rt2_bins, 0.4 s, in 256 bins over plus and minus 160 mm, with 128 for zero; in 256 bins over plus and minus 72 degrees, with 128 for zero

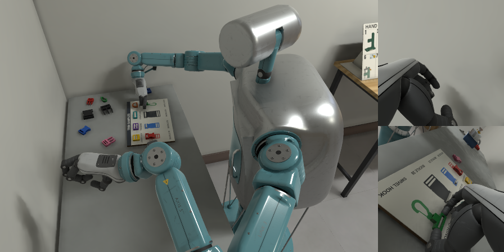R 523 -412 6, 0 0 -100, -16 99 0, 17, tips 17 24 107, 18 68 108, 6 44 63. L 569 261 303, 57 0 -82, -82 0 -57, 23, tips 17 -20 106, 17 -73 107, 7 -43 74. Base. Camera 328 660 852, -2 -74 -67, -100 0 2

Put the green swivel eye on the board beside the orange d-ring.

0 128 128 128 128 128 128 201 128 123 129 127 134 130 128 128 128 128 128 128 128 128 128 193 128 128 128 128 128 128 128 128 128 128 128 128
